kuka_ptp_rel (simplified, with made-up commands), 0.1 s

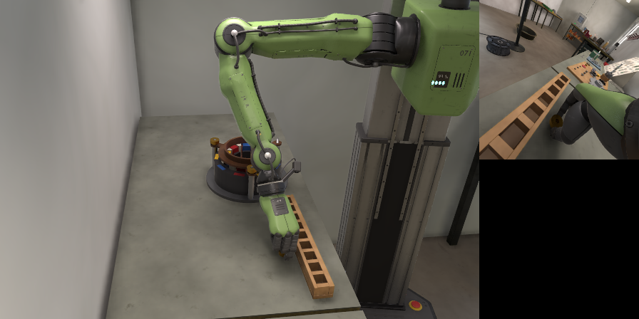R joints -54 95 114 -11 77, 356 -365 17, 0 0 -100, 92 38 0, 11, tips 15 29 124, 15 65 125, 6 44 67, -10 41 59. Torso joints 749. Base. Camera 1157 -423 725, -86 -5 -50, -7 100 2

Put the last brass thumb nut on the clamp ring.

GRIP(0.0)
SET_middle({middle_x 0.0, middle_y 0.0, middle_z -1.4})
SET_ring({ring_x 0.0, ring_y 0.9, ring_z -0.7})
SET_torso({t1 8.5})
